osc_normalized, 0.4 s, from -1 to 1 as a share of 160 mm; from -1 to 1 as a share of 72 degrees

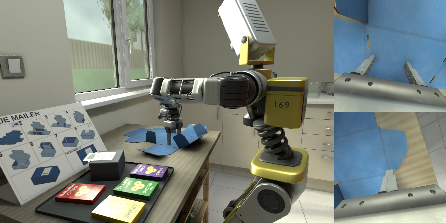R 639 -170 46, 20 5 -98, 6 -100 -3, 0. L 469 -33 15, 1 0 -100, 1 -100 0, 80. Base. Camera -179 835 403, 61 -77 -20, -79 -62 -3

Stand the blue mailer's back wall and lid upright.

[-0.138, -0.010, 0.133, -0.002, -0.028, -0.002, 1.00, 0.000, 0.000, 0.000, 0.000, 0.000, 0.000, -0.47, 0.000, 0.000, 0.000]
